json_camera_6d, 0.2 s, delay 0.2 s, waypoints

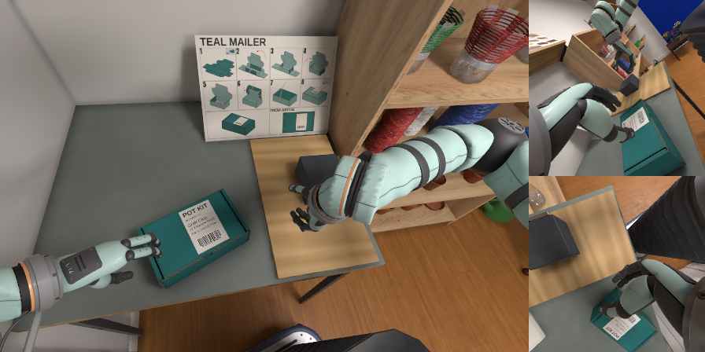R 63 51 524, -50 -27 83, 22 88 42, 43, tips 13 12 104, 18 67 105, 3 67 106. L -198 141 421, 19 34 92, -76 64 -8, 43, tips 13 -11 105, 18 -67 105, 3 -67 105. Base. Camera 654, 11 -56 -82
{"right": {"position": [0.063, 0.051, 0.524], "rotation": [0.839, -0.393, 0.377, 0.225, 0.881, 0.417], "gripper": 0.043, "thumb": [0.013, 0.012, 0.104], "index": [0.018, 0.067, 0.105], "middle": [0.003, 0.067, 0.106]}, "left": {"position": [-0.198, 0.141, 0.421], "rotation": [0.621, 0.688, -0.374, -0.761, 0.643, -0.081], "gripper": 0.043, "thumb": [0.013, -0.011, 0.105], "index": [0.018, -0.067, 0.105], "middle": [0.003, -0.067, 0.105]}, "base": [0.000, 0.000, 0.000]}

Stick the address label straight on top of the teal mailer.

{"right": {"position": [0.063, 0.051, 0.524], "rotation": [0.835, -0.397, 0.382, 0.225, 0.879, 0.421], "gripper": 0.043, "thumb": [0.013, 0.012, 0.104], "index": [0.018, 0.067, 0.105], "middle": [0.003, 0.068, 0.105]}, "left": {"position": [-0.213, 0.153, 0.402], "rotation": [0.623, 0.686, -0.377, -0.761, 0.643, -0.088], "gripper": 0.043, "thumb": [0.013, -0.011, 0.105], "index": [0.018, -0.067, 0.105], "middle": [0.003, -0.067, 0.105]}, "base": [0.000, 0.000, 0.000]}
